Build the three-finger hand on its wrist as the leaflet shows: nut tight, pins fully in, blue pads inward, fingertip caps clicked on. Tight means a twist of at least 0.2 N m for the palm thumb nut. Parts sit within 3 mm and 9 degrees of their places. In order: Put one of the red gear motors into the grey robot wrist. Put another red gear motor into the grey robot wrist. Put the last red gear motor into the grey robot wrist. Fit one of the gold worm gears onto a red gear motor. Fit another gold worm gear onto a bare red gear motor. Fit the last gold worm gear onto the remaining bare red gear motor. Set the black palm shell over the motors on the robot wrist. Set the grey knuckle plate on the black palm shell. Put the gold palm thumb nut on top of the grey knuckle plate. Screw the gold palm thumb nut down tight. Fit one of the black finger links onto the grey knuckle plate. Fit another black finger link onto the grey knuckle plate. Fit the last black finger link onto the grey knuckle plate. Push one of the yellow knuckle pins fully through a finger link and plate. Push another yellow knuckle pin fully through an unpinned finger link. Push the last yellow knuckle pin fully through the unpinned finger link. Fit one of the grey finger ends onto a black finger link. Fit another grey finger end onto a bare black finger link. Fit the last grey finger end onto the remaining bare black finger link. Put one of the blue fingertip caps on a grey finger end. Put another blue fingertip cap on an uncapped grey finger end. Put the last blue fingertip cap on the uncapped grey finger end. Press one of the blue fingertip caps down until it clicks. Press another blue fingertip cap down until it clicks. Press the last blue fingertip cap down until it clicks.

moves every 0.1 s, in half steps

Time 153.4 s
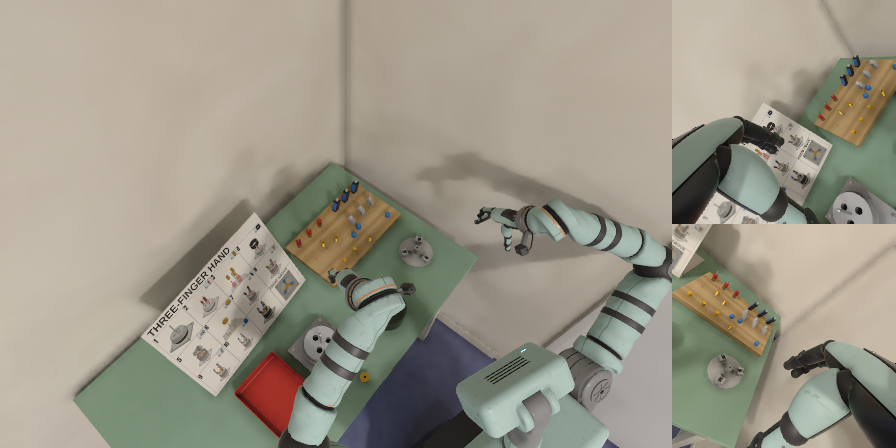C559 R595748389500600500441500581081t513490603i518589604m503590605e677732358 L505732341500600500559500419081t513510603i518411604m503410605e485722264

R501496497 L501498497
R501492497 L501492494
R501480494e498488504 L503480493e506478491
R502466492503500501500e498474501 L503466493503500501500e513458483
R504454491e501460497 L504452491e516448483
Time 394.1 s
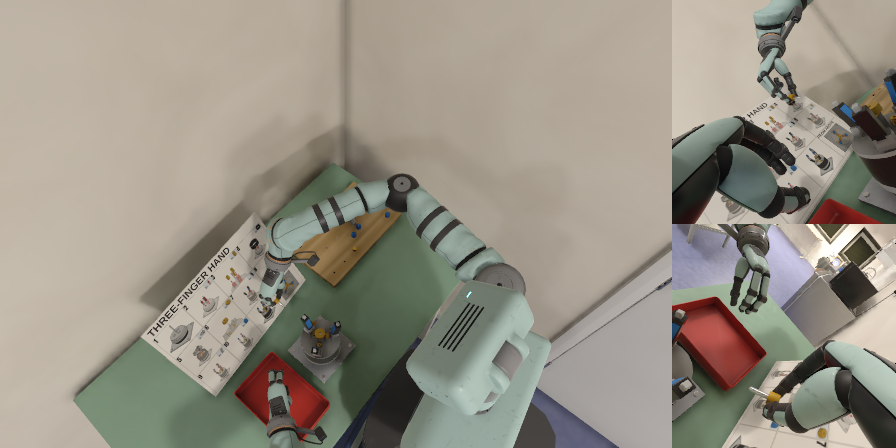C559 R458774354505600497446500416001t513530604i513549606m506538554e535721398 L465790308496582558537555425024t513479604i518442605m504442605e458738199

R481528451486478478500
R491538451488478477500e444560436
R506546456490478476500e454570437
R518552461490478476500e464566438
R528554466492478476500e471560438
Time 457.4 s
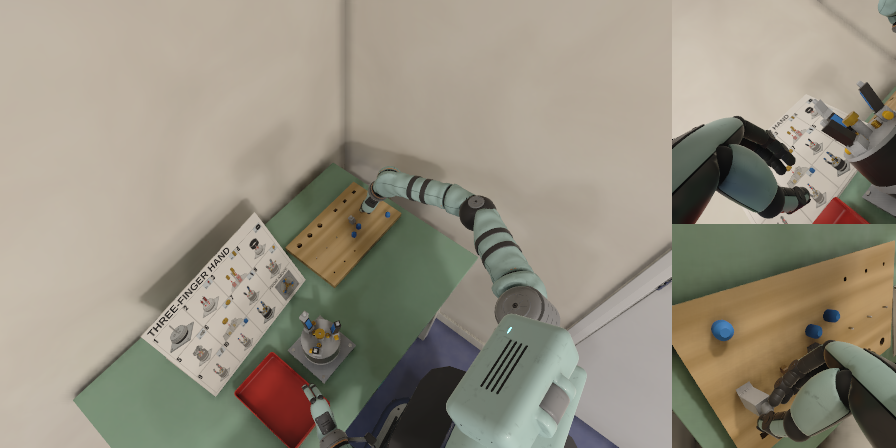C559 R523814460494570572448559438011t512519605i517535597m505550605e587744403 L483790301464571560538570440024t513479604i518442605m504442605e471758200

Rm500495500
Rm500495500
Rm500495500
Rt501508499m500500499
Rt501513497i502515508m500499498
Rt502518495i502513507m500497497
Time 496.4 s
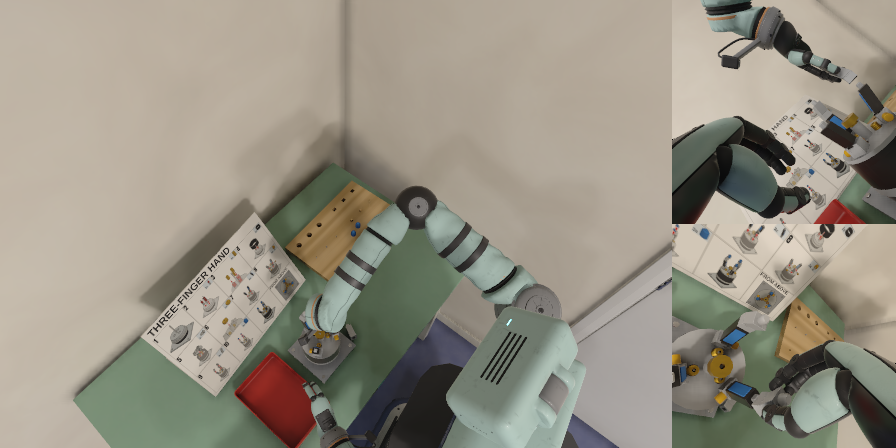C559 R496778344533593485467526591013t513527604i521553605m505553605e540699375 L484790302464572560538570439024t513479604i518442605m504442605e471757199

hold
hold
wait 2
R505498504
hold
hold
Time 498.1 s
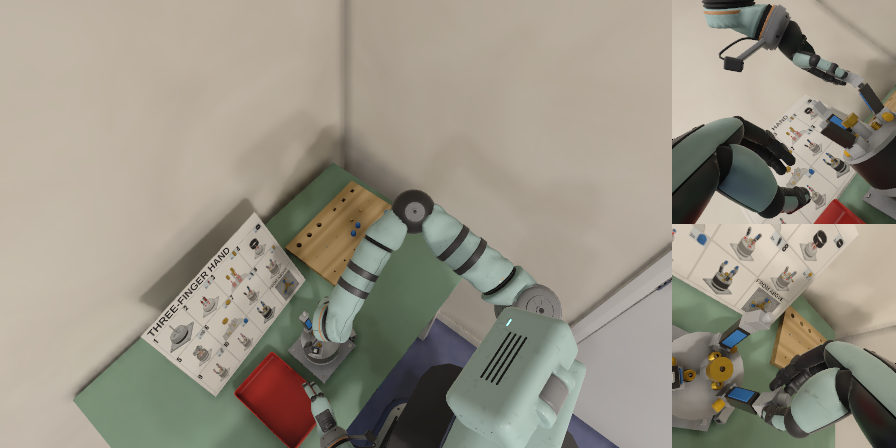C559 R497781344528596495463516592013t513527604i520553605m505552605e539698372 L484790302464572560538570439024t513479604i518442605m504442605e471757199

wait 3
R503498501
hold
hold
R503500501
R503502501
R503502501
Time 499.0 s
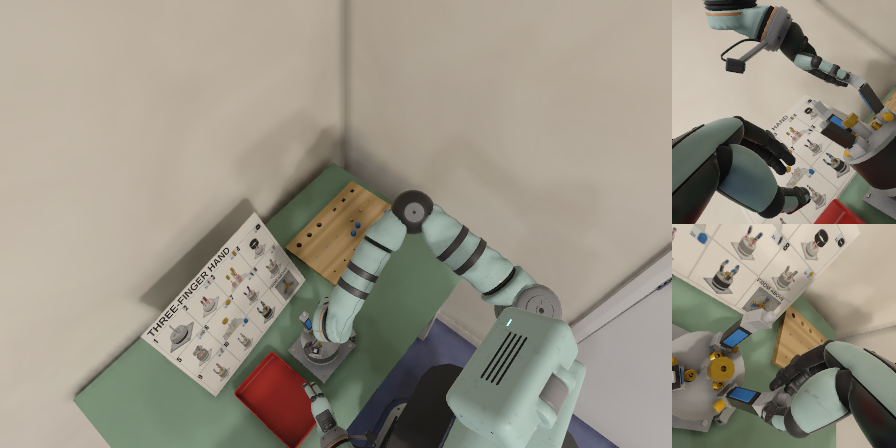C559 R497782344528596495463516592013t513527604i520553605m505552605e538699372 L484790302464572560538570439024t513479604i518442605m504442605e471757199

R503502501
Re498512504
R504500500t500508498i499494498m500496498
Rt500503499i500498499m500499499
Rt500499500i500501500m500501500
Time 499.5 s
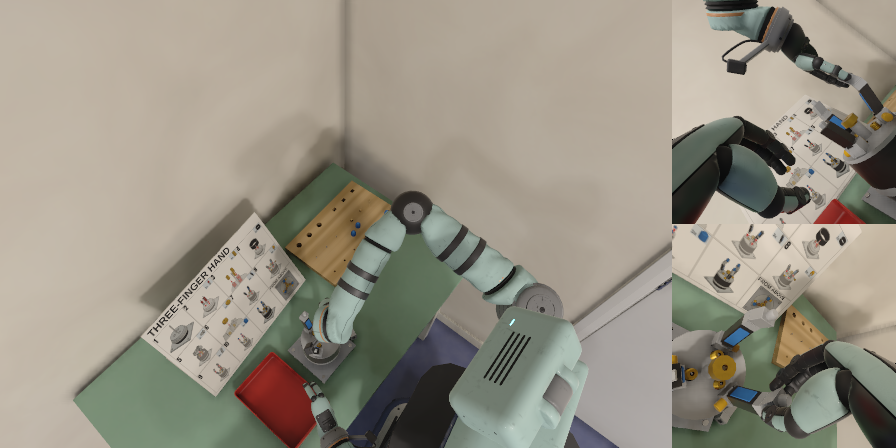C559 R497782344528596495463516592014t513526604i520553605m505553605e538700373 L484790302464572560538570439024t513479604i518442605m504442605e471757199

Ri500502500m500501500
Rt500499500i500502500m500502500
Rt500498500i500503500m500503500
Rt500497500
Ri500502500m500502500
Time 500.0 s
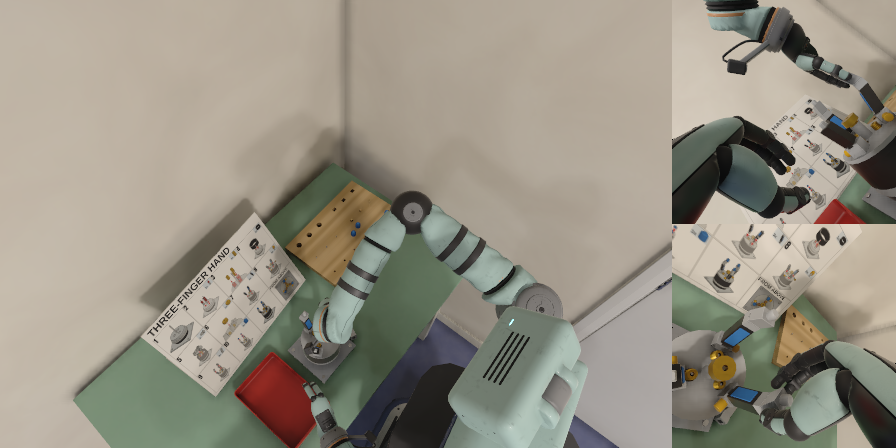C559 R497783344528596495463516592021t513523604i520557605m505556605e538700373 L484790302464572560538570439024t513479604i518442605m504442605e471757199

Rt500498500m500502500
Rt500498500i500501500
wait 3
R502488499
R502478499
R503466501
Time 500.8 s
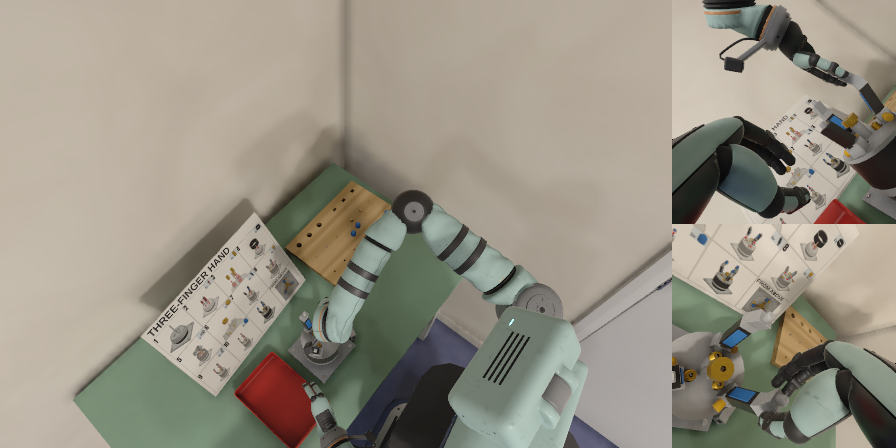C559 R497781344528596495463516592024t513521604i520558605m505558605e539699373 L484790302464572560538570439024t513479604i518442605m504442605e471757199

R503462501
R503474501
R503488501
hold
hold
hold
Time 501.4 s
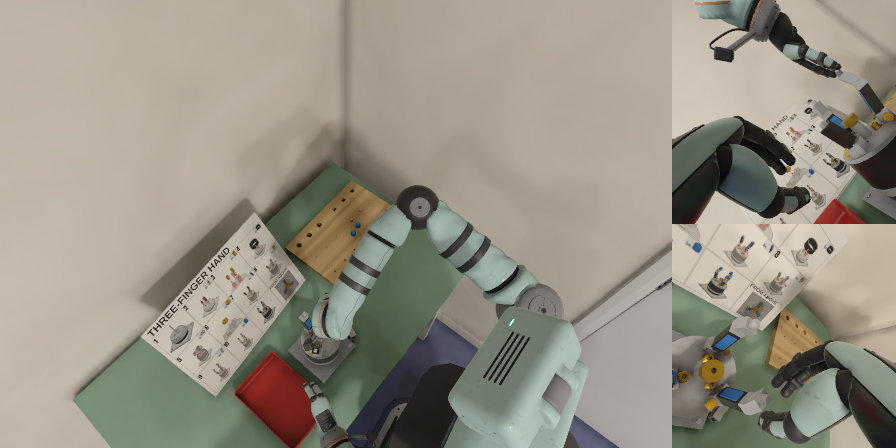C559 R497775344528596495463516592024t513521604i520558605m505558605e540695373 L484790302464572560538570439024t513479604i518442605m504442605e471757199

Rt500496501i500505501m500497499
Rt500487502i498515502m499487489
Rt500477501i497523501m499479473
Rt500474499i494524498m500484468
Rt501481497i495516496m501493475
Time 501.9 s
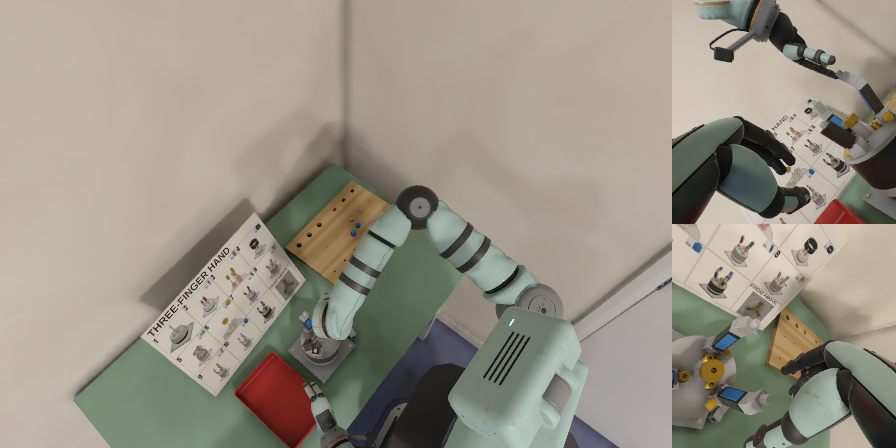C559 R497775344528596495463516592052t512496605i516585606m504537574e540695372 L484790302464572560538570439024t513479604i518442605m504442605e471757199

Ri496507497m501499484
Rt500496499
Rm500500496
hold
hold
hold
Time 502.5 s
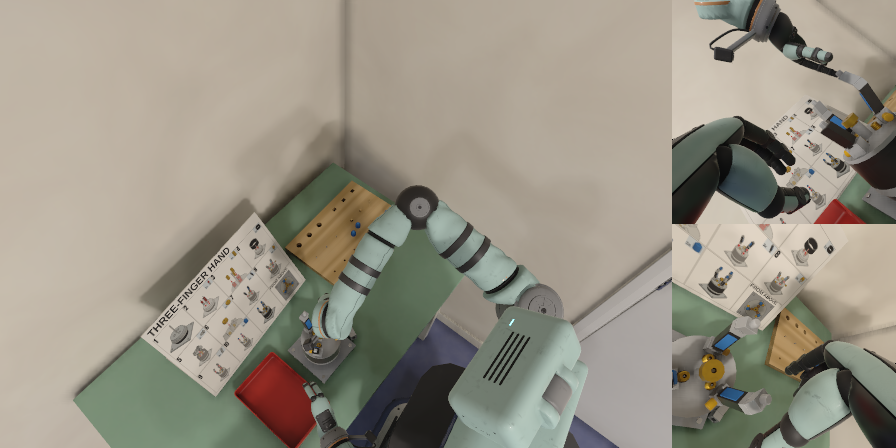C559 R497775344528596495463516592059t513489603i513585605m505537563e540695372 L484790302464572560538570439024t513479604i518442605m504442605e471757199

R503490501501498502500t500503501i500497500
R503480501t500508501i500492500
R503470501499494506500t500511501i500490500
R506464501498488508500t500512500i500492499
R507458503496484512500t500512500i500492499
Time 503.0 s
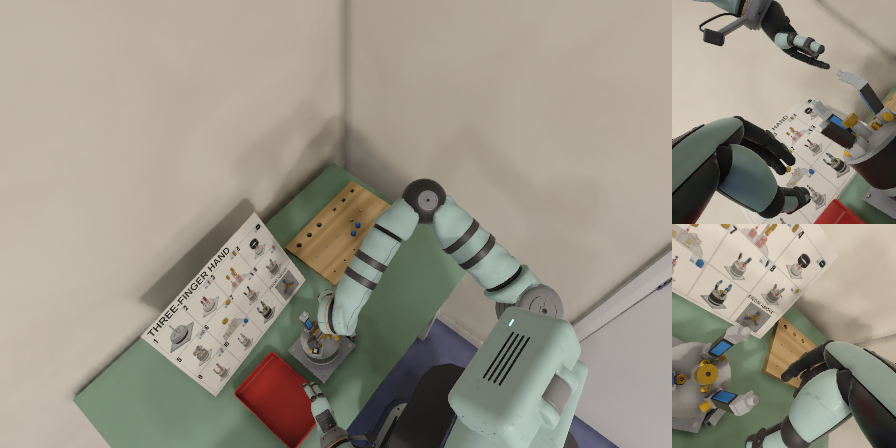C559 R497769344523597496456514589040t513502604i513573605m505537563e543692374 L484790302464572560538570439024t513479604i518442605m504442605e471757199

R508452505493478516500t500512500i500489500
R508448514492474517500t500513500i500488500e556502552
R509452522490472518500t500510500i500489500e565512559
R509478534488470519500t500509500i500495500
R508506540487470520500t500499500i500497500
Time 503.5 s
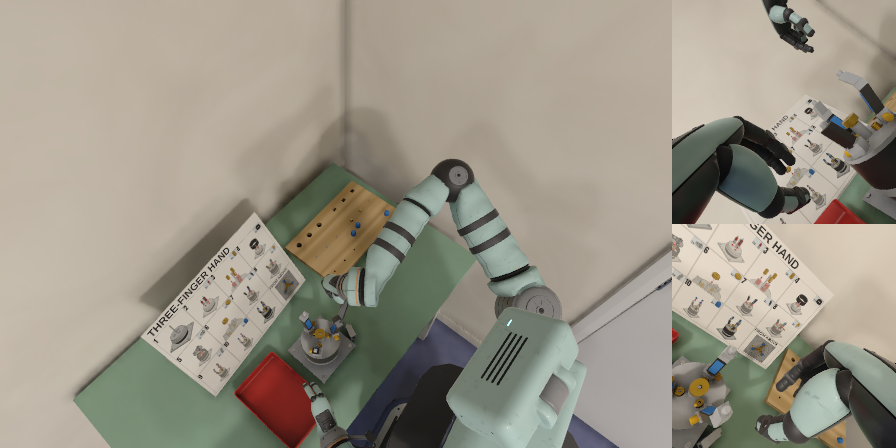C559 R498760350507599490432512572017t513518605i513559605m505537563e559693388 L484790302464572560538570439024t513479604i518442605m504442605e471757199

R506528536486472518500t500504499i500492498m500500498
R506536529484472517500t500503500i500498500m500500499
R505540523484470517500t500504500i500497500
R504542518483470515500t501508499i501494499m500500499
R503544517481472514500t500501500i500501500m500500501
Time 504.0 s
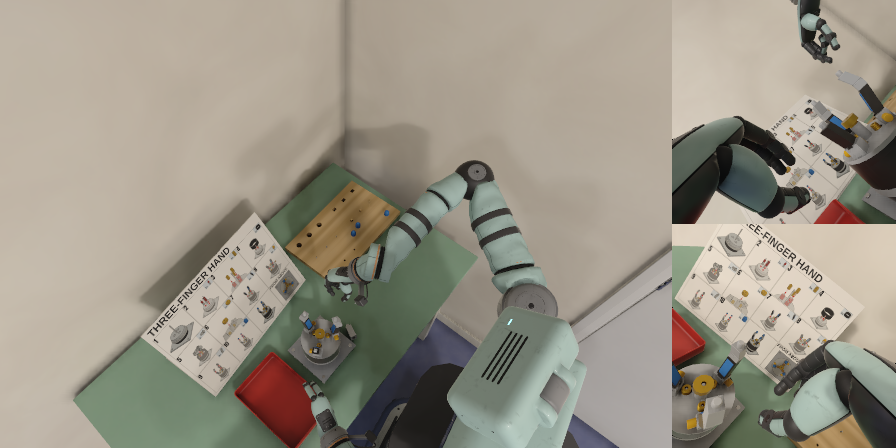C559 R498771357497597476413509549008t513523604i514552604m505537561e576710401 L484790302464572560538570439024t513479604i518442605m504442605e471757199

R504544514481472514500i499504500
R506546513480470513500i499505501
R506546510479470511500
R504546507478470509500
R506546506476470508500
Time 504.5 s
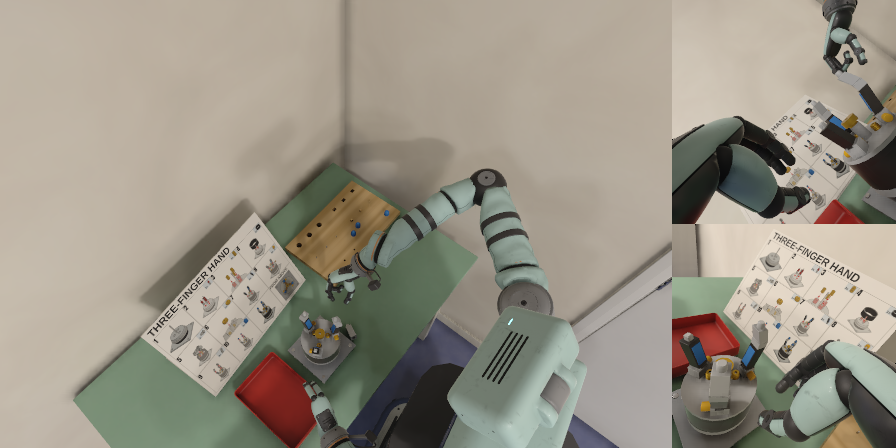C559 R499784359497590456402507520013t513521604i513557605m505537562e587722404 L484790302464572560538570439024t513479604i518442605m504442605e471757199

R505546504476472508500
R505546504478472507500
R506548501477472505500
R506548499477470505500
R508548497478470502500
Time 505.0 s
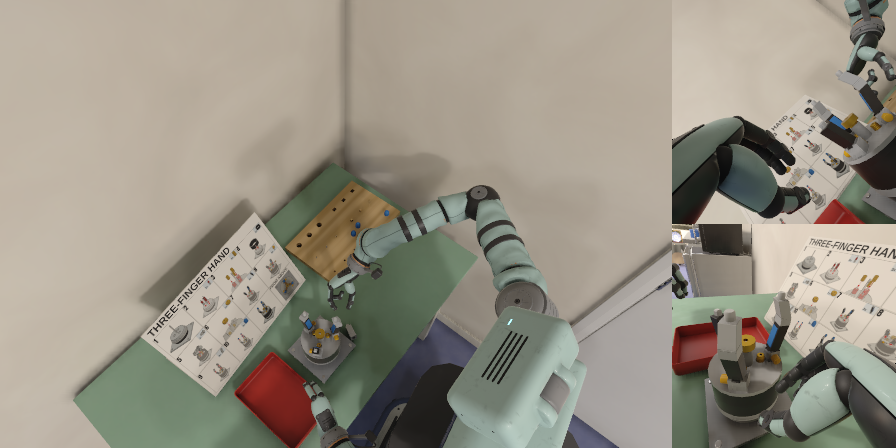C559 R501797360509578438400504491013t513521604i513557605m505537562e588737404 L484790302464572560538570439024t513479604i518442605m504442605e471757199

R511550495477470500500
R511552491477470500500
R511552488478470499500
R513550487482474497500e469570465
R512548485483478496500e472566463
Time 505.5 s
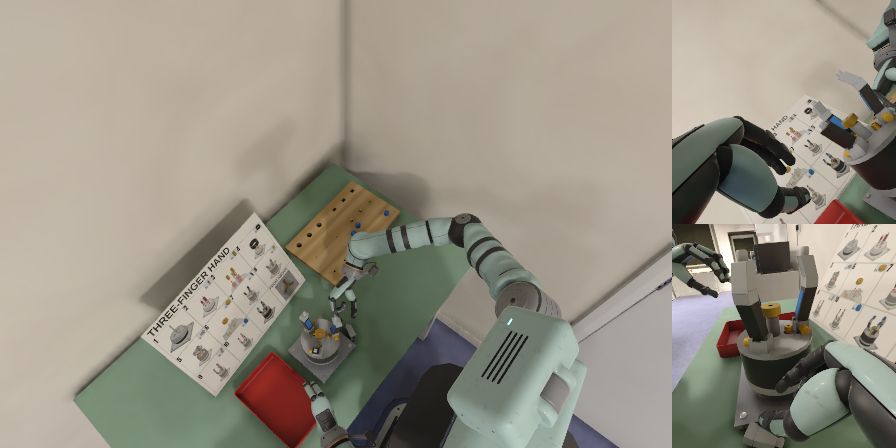C559 R504812357528564428407500464013t513521604i513557605m505537562e583758397 L484790302464572560538570439024t513479604i518442605m504442605e471757199

R514544484489484497500e480554468
R513538487496492498500e493542474
R509528492e497530480
R505518497500500500500e496520486
R502510499e496514490
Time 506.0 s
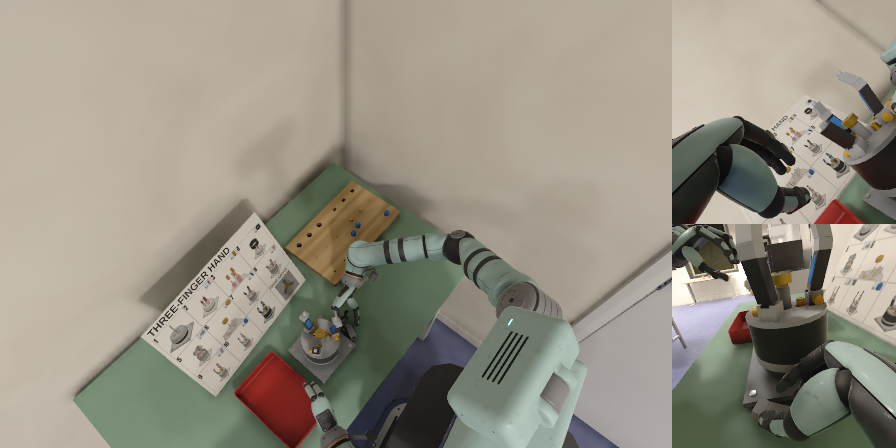C559 R507820355533560427409500459013t513521604i513557605m505537562e580769390 L484790302464572560538570439024t513479604i518442605m504442605e471757199

Re497510492
hold
R502498499
hold
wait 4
R501496497
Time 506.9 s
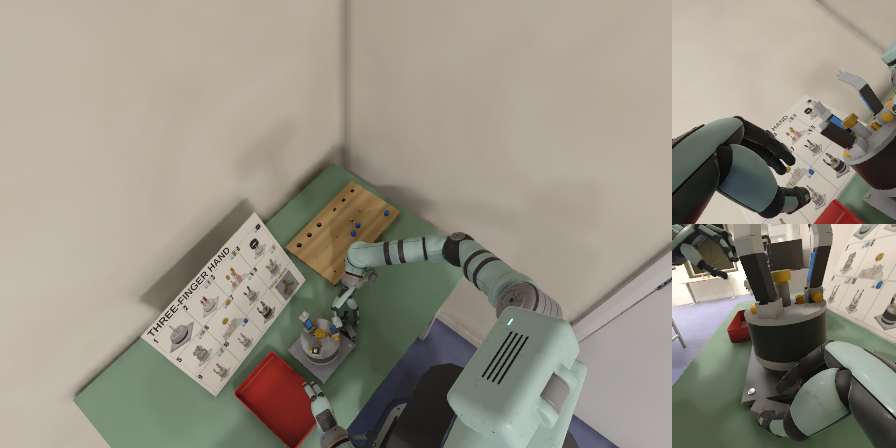C559 R507821355533560427409500459013t513521604i513557605m505537562e580770389 L484790302464572560538570439024t513479604i518442605m504442605e471757199

hold
hold
hold
R502504499
R501510497e494516487
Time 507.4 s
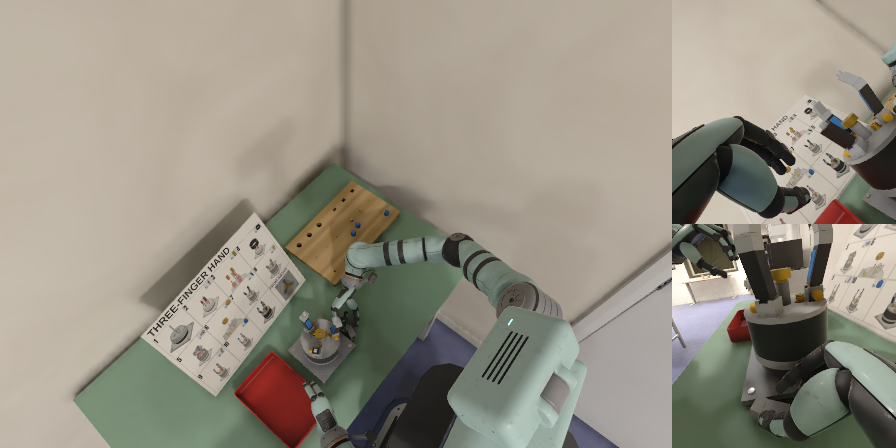C559 R506822355533560427409500459013t513521604i513557605m505537562e580770389 L484790302464572560538570439024t513479604i518442605m504442605e471757199

R501514497498498501500e494520483
R502514496t500502500i500498500e493518485
R502512496t500506499i501494499m500500499
R502508499t500502500i500498500m501500500
R503504501t500506499i500494499m500500499
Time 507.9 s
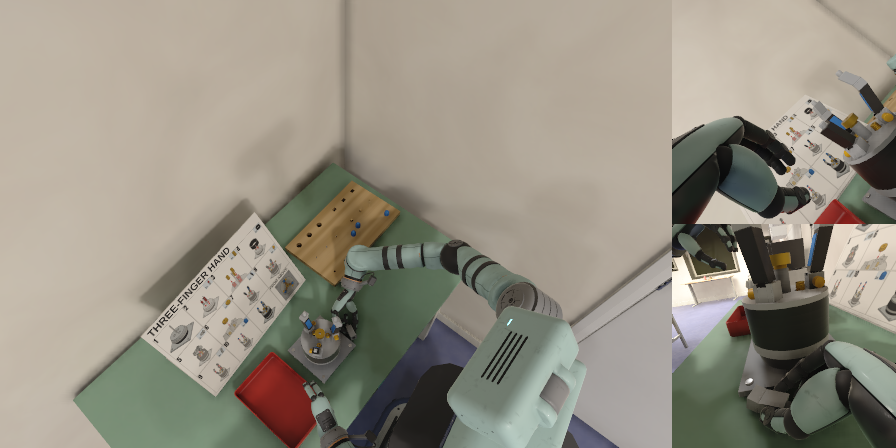C559 R506826354533560427409499458008t513525604i513554605m506537562e579774386 L484790302464572560538570439024t513479604i518442605m504442605e471757199

R502502499t500499500i500501500m500500501
Ri500502500
hold
Rt500501500i500498500
Rt500504500i500496500
Ri500496500
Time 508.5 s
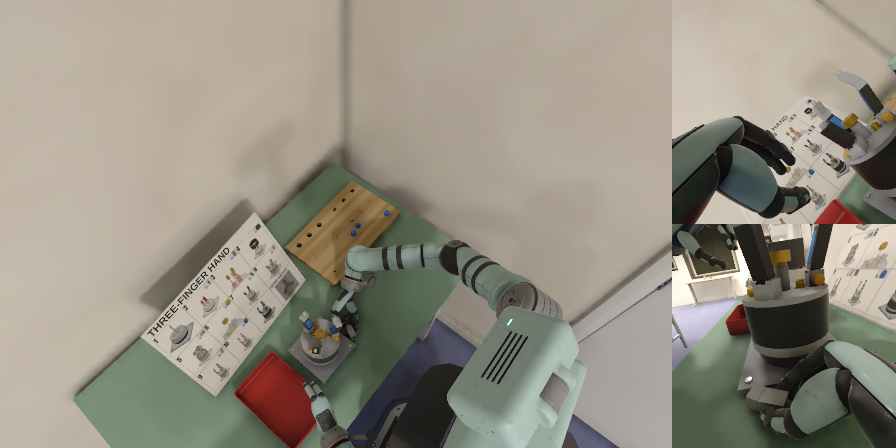C559 R506826354533560427409499458007t513525604i513553605m505537563e579775386 L484790302464572560538570439024t513479604i518442605m504442605e471757199

Rt500499500i500499500
Rt500507498i501492497m500500498
Rt501515495i502484494m500500497
Rt502521492i503481492
Rm500500497
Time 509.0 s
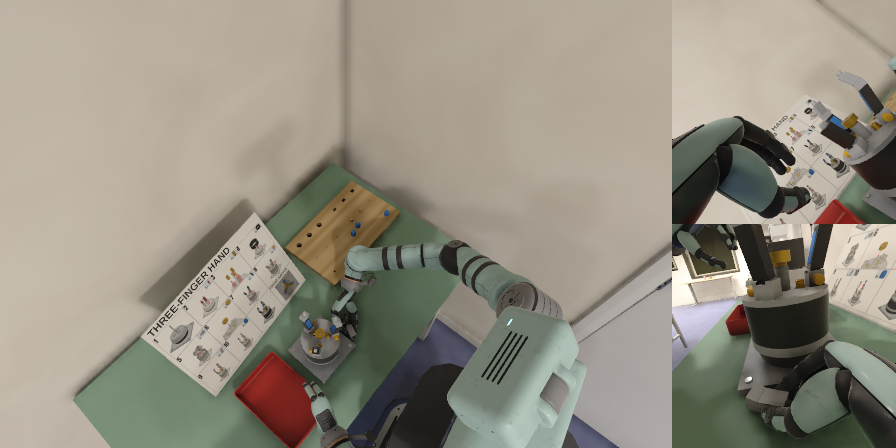C559 R506826354533560427409499458005t513526604i513551605m505537560e579775386 L484790302464572560538570439024t513479604i518442605m504442605e471757199

hold
Rm500500497
Ri503481492
R502496499
R502492499m500500497
R502488499
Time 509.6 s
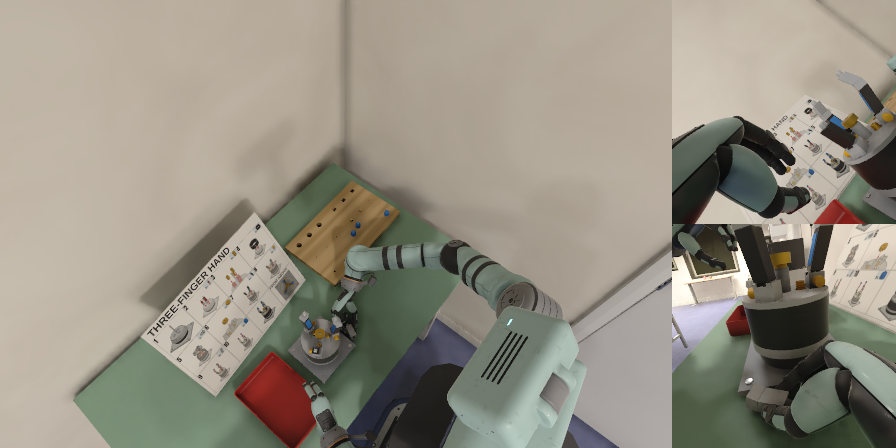C559 R506825354533560427409499458004t513527604i513551605m506537555e579774386 L484790302464572560538570439024t513479604i518442605m504442605e471757199

R502484499
R502482499m500501498
R502484499504494502500
R502488499510490505500
R502490499514484508500
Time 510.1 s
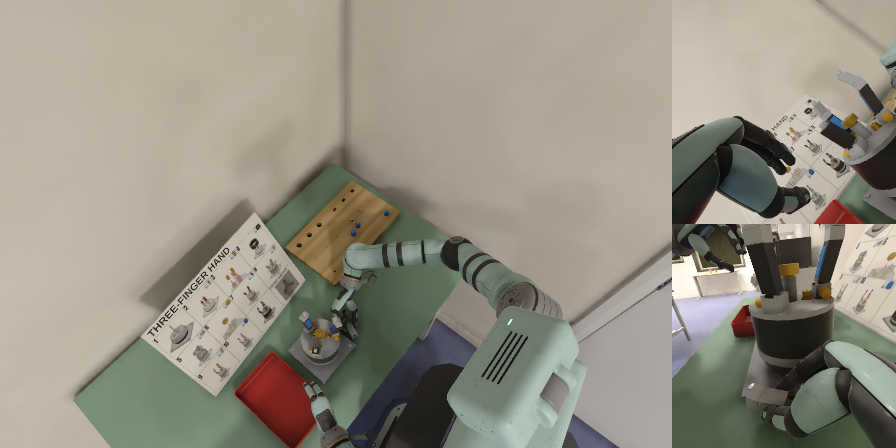C559 R507822354535565432411499453005t513527604i513551605m506538553e579772387 L484790302464572560538570439024t513479604i518442605m504442605e471757199

R502490499518480510500
R501490497522478512500
R501490497521476515500
R503490498521474515500
R503490498519474516500
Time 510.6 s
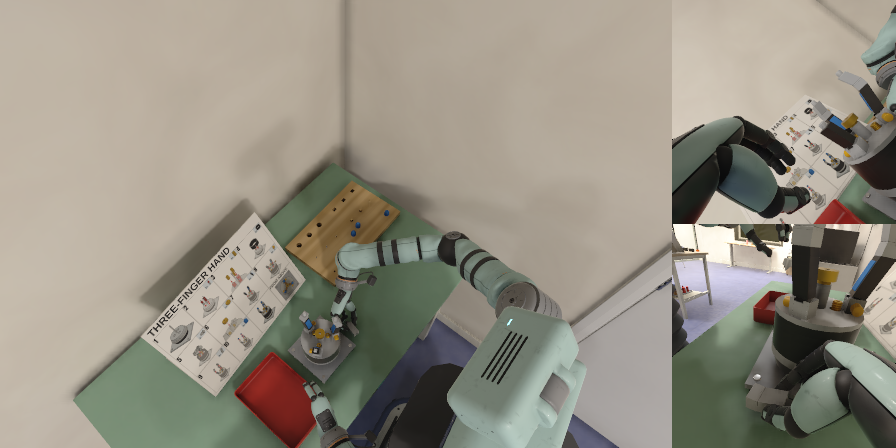C559 R507821355538581455425499434005t513527604i513551605m506538553e577769389 L484790302464572560538570439024t513479604i518442605m504442605e471757199

R503490498519476519500
R503490498519476519500
R503490498519476519500
R503492498517476520500
R503492498515476521500
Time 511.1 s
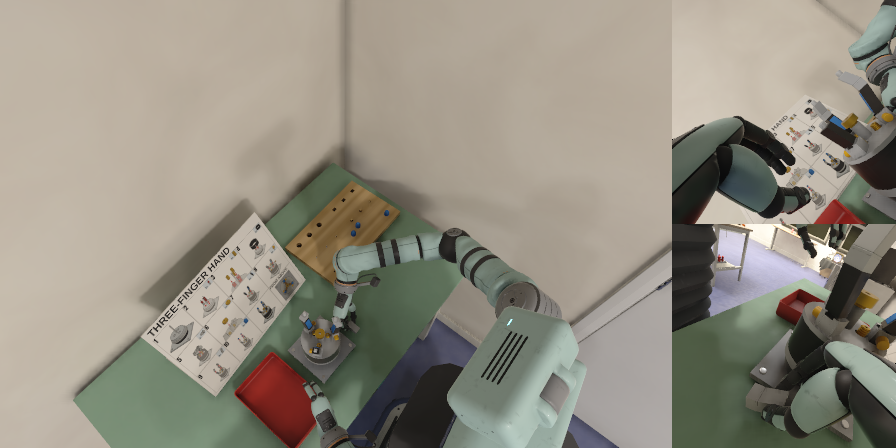C559 R507820355529593479442500419005t513527604i513551605m506538553e577767391 L484790302464572560538570439024t513479604i518442605m504442605e471757199

R504492500514476522500
R506492499514474522500
R506494499511474521500
R506494499509476522500
R504494500510476524500
